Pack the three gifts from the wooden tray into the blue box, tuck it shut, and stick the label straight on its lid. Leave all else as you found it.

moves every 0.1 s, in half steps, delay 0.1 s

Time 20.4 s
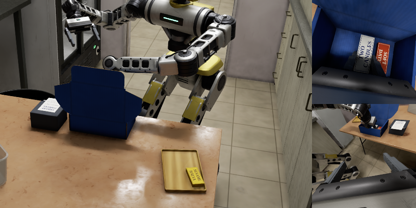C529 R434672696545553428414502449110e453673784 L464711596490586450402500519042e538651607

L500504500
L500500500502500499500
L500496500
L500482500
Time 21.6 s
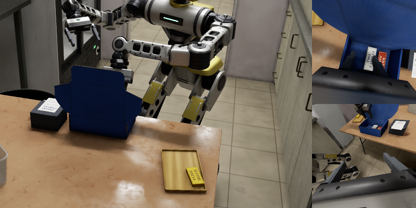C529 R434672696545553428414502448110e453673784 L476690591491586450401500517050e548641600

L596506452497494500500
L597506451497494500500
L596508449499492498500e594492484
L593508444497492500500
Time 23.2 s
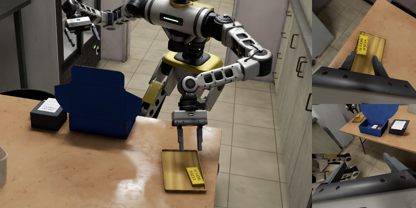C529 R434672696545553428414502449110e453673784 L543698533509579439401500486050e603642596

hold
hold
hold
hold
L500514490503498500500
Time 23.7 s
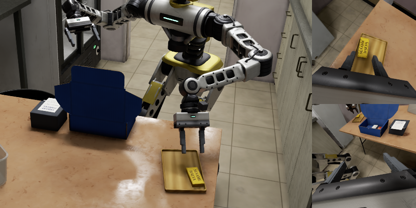C529 R434672696545553428414502449110e453673784 L544698532509579439401499484050e603642596

L502530479507498500500
L503546466510496500500
L504554460513494501500
L503546466
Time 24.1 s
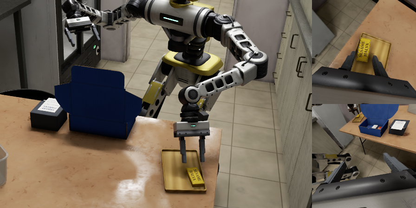C529 R434672696545553428414502449110e453673784 L545706526511582444402500482050e599644595

L501532477503500500500
L495516489
L487506495
L486504498
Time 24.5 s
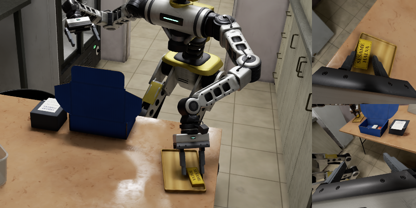C529 R434672696545553428414502449110e453673784 L544712522511584447402501481050e593647595

L490508497
L494510499
hold
hold
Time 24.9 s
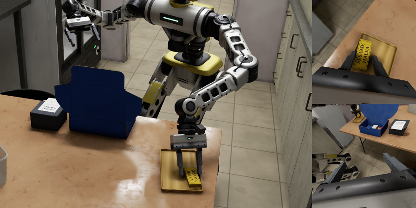C529 R434672696545553428414502449110e453673784 L543712521511583446402501481050e591648594

L498508501501500502497
hold
L498508501501500502497
hold
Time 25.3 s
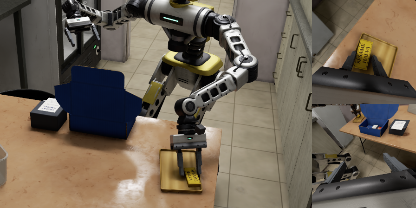C529 R434672696545553428414502449110e453673784 L543712521512583446402501481045e591648594

L498508501501500502497
hold
L498508501501500502497
hold
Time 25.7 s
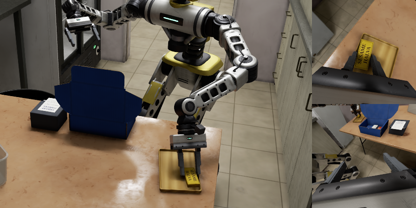C529 R434672696545553428414502449110e453673784 L543712521512583446402502481039e590648594

L498508501501500502497
hold
L501506502
L501492502
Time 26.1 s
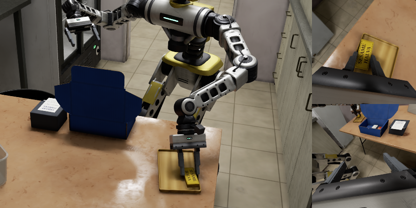C529 R434672696545553428414502449110e453673784 L542712521512583446402502481039e590648594

L501474502
L500444503
L495422511500502500500
L485422535500504500500
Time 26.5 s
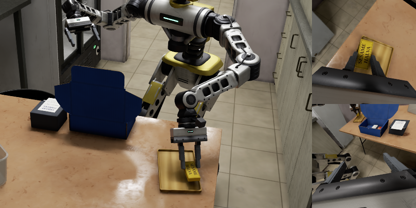C529 R434672696545553428414502449110e453673784 L542704522511584446402501481038e592645594

L475438562500504500500e520468501
L467464582502506499500
L463488593502508499500
L462500595503508500500
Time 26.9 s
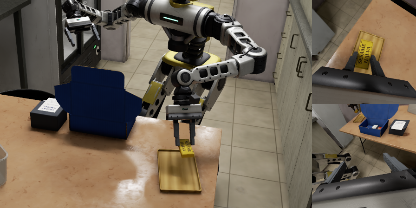C529 R434672696545553428414502448110e453673784 L536692536509584446401502486038e597639594

L461500597503508500500
L458500596504508499500
L458500596504508499500
L457500594503508500500e467498494
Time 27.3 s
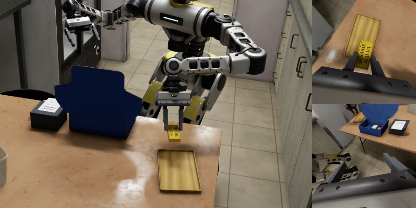C529 R434672696545553428414502449110e453673784 L527692557506585448400502492038e596640594

L451500594503510500500
L442498588504510499500
L433498579504512499500
L424498569503512500500
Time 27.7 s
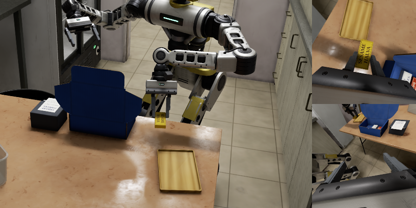C529 R434672696545553428414502449110e453673784 L515692577502586449400502499038e587640593

L417498559504512502500
L409498548506514501500e417494507
L403496537504516499500e416494513
L405494528503514500500e418500519
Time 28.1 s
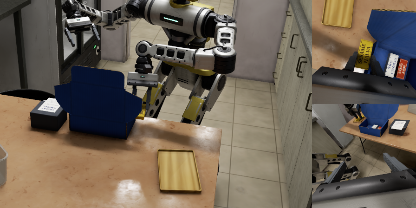C529 R434672696545553428414502449110e453673784 L496691589496588452400501510038e569640593

L414496524504512502500e429500521
L436498516503510500500
L458498510501508502500
L479498505501504502500
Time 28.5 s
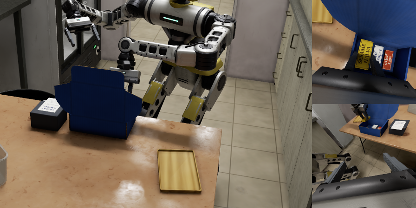C529 R434672696545553428414502449110e453673784 L479691593493589454402501518038e554640597

hold
hold
hold
hold
L500514500
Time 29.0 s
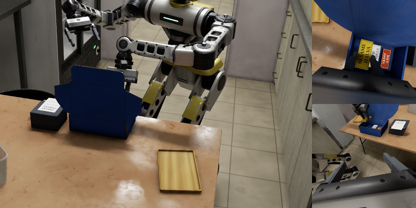C529 R434672696545553428414502449110e453673784 L478690594492589455402500519038e552640598

L500532500
L500556500
L500572500
L500572500
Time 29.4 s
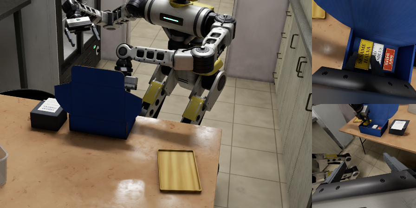C529 R434672696545553428414502449110e453673784 L478700594492589455402500519038e552644599

L500562500498500501500
L500544500
L501528502
L500512500
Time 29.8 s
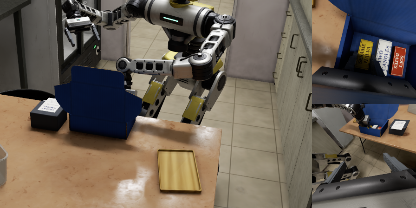C529 R434672696545553428414502449110e453673784 L478711594491588454402500519039e551651600

hold
hold
L502504499502500499508
hold
hold
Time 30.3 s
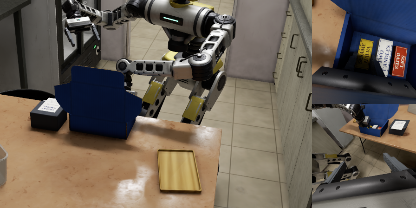C529 R434672696545553428414502449110e453673784 L478712594491588454402500519044e551651600

hold
R499500498500502500500 L500496500
R493506493502510499500 L500488500
R486512488504520499500 L500476500
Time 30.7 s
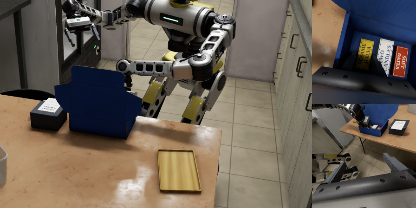C529 R434672696544553428414502449110e453673784 L478713593492589455402500519047e551651600

R482516481506530501500 L500458500
R477520477506536501500 L500442500
R473522475506540498500 L501428502
R473524475506544498500 L507424500500498500500
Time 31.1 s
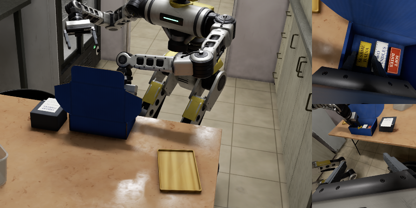C529 R430675692529556422405504468110e456674785 L478704594491589455402500519047e552647599

R473524475507544500500 L533438494500492500500
R471526476509544499500 L560460487500486500500
R470526475509544499500 L576482483500484500500e561482479
R471524476507544500500 L582494484500482500500e563490482
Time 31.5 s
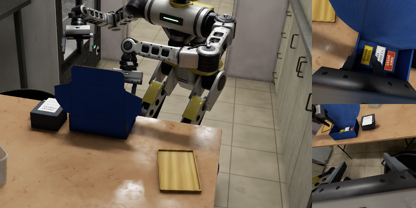C529 R424681686503560420400506501110e459674787 L485691592494589454401500514047e557641596

R472524478507544500500 L583500483500480500500
R471524479509546499500 L586502483502480499500
R471524479509546499500 L586500483502480499500
R472524481507544500500 L586500483500480500500
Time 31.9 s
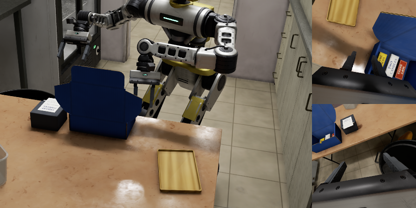C529 R418686681477565427406506534110e455673785 L503690589500589454400500499047e573640593

R473524482507544500500 L583502483500480500500
R473522482507544500500 L582500484499482498500
R473522482507544500500 L573500485500484497500
R475520486507540500500 L562500488502486499500
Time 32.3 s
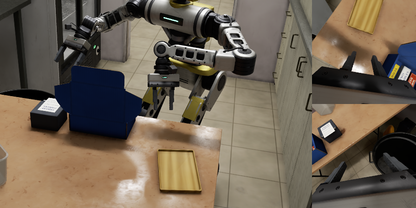C529 R412691676456568442423503563110e446675777 L522690585507589454401499485047e589640593

R480518489506532501500 L547500491500488500500
R487514492504524499500 L533500494500492500500
R494508495502514499500 L515500497
L504500499
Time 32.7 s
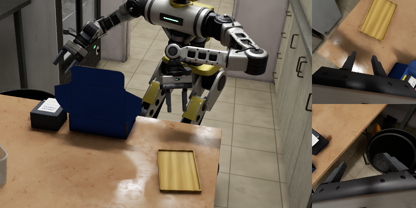C529 R407695674443570458441500581110e439679765 L533690583511589455403500476047e598640595

hold
hold
B500500501
B507500511
B518500528
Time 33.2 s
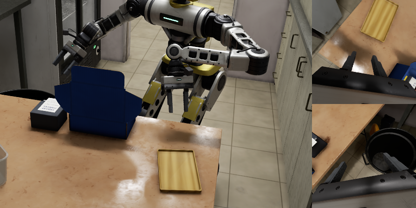C529 R407695673442570459443500582110e439680764 L534690583511589455403500476047e599640595

R499502496 L500502497 B527501543
B529501546
B524501537
B513500519
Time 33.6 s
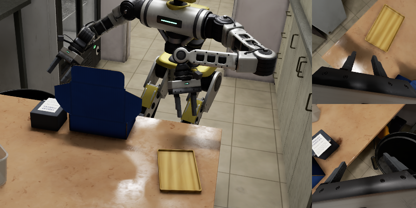C529 R407696650447571453434500575110e429680744 L543690575516589457406500465047e606640594

R500498503 L498500501
R500498503500500500500
hold
hold
